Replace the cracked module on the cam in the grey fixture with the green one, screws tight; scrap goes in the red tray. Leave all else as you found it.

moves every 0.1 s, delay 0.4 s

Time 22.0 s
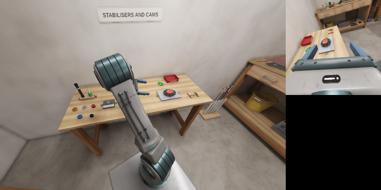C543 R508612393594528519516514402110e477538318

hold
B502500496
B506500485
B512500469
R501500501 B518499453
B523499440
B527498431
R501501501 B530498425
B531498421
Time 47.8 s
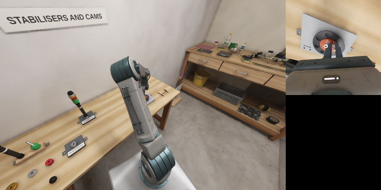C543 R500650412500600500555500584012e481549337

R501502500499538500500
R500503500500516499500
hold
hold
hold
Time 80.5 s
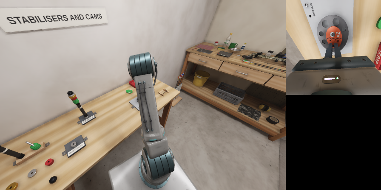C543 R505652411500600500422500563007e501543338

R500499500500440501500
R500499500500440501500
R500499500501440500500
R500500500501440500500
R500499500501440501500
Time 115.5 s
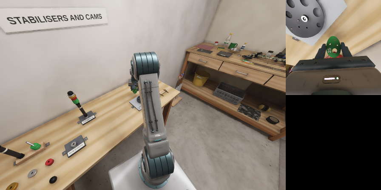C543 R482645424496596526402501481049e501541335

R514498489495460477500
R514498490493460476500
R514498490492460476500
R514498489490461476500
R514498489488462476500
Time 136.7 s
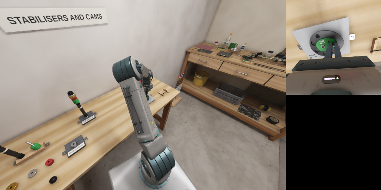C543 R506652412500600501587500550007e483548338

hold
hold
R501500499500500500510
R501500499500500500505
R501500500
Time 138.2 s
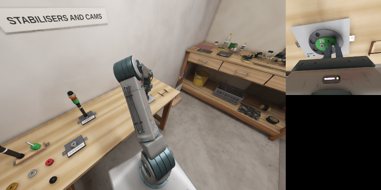C543 R506652411500600501568499573012e486547338

R500499500501439500500
R500500500501439500500
R500500499500439500500
R500500500500440500500
R500500500500440501500
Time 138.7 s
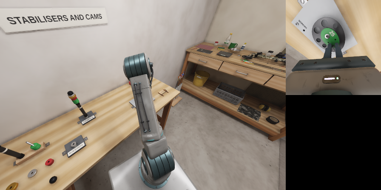C543 R506652411500600500460500592012e498543338

R500500500500439501500
R500500500500439500500
R500500500501439500500
R500500500501439500500
R501500500501439500500
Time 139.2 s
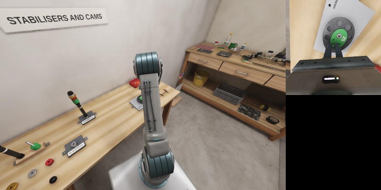C543 R506652411500600500400500509012e507542339

R500500500500440500500
R500500500500440500500
R500500500500439500500
R500500500500439500500
R500500500500439500500
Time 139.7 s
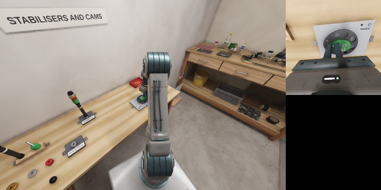C543 R506652411500600501444501417012e515542339

R500500500500440500500
R501500500500440500500
R500500500500439500500
R500500500500439501500e523506502
R500500500500452501500
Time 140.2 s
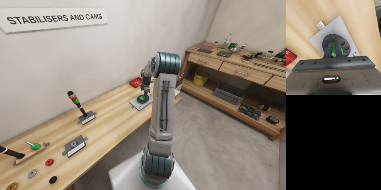C543 R505652411500600500545500411012e524544340

R501500500500475500500
R499500500
hold
hold
R500500500500523500488
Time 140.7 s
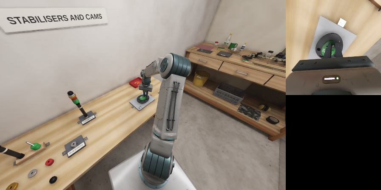C543 R505652411500600500599500484012e532546341

R500500500500547500500
R499499500500560500500
R500499499500561500500
R500499500500561500500
R500500500500561500500
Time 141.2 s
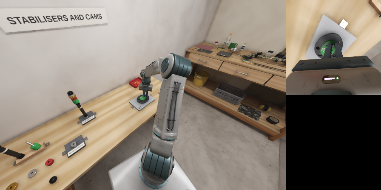C543 R505652411500600500594500467007e529545341

R500500500500561500500
R500499500500560500500
R500499500500560500500
R500499500499561500500
R500499500499561500500
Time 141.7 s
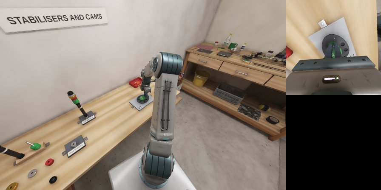C543 R505652411500600500527500404007e522543340

R500500500499561500500
R500500500500560499500
R500500501500561499500
R500500501500561500500
R500500501500561500500
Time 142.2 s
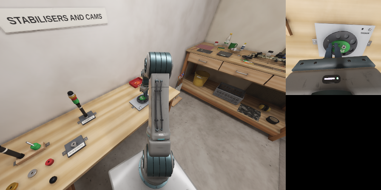C543 R506652411500600500422500437007e511542339

R501500501499560500500
R501500501499560500500
R501500501500561500500
R501500501500561499500
R501500500499561499500
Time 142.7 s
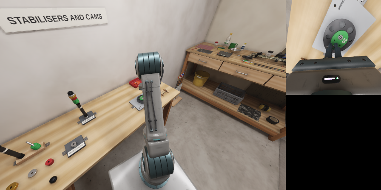C543 R505652411500600500404500528007e504542338

R501500500499561500500
R501500500499561500500
R501500500499561499500
R501500500499560499500
R501500500499560499500
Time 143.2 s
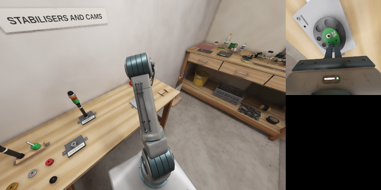C543 R506652411500600500477500597007e495544338

R501501500499561500500
R501501499499557500500
R501500499499537499500
R501500499499515499500
hold
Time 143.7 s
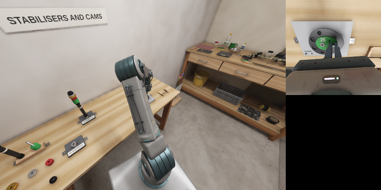C543 R506652411500600500580500559007e484548338

R501500499500500500500
hold
R501500499500500500510
R501500500500499500505
hold
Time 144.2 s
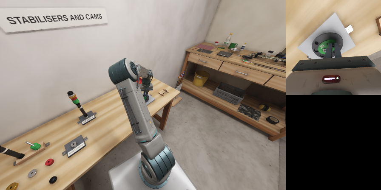C543 R506652411500600500598500519007e480550338

R500500500
R499500499500487500500
R500500499500465500500
R500500500501447500500
R500500500501440500500
R499499500501439500500
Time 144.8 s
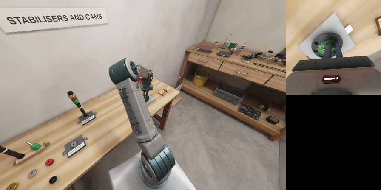C543 R506652411500600501598500520012e481550338

R500500500501439500500
R500500500501439500500
R500500500500440500500
R500499500500440500500
R500499500500439501500
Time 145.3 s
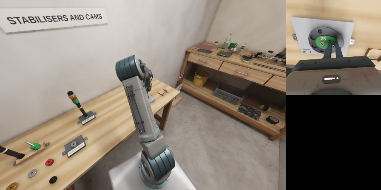C543 R506652411500600501542499591012e490546338

R500500500500439501500
R500500500501439500500
R500500500501440500500
R500499499501440500500
R500500500500439500500
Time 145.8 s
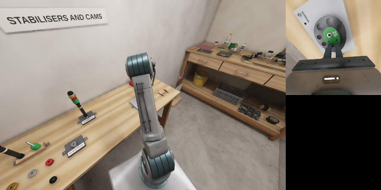C543 R506652411500600500441500581012e500543338

R500500500500439500500
R500500500500440500500
R500500500500440500500
R500500500500439500500
R500500500500439500500
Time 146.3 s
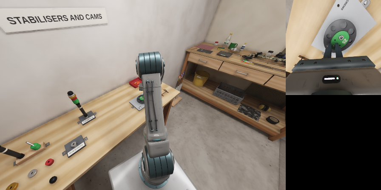C543 R505652411500600501400500498012e507542338

R501500500500439501500
R500500500500439501500
R500500500501440500500
R500500500501440500500
R500500500500439500500
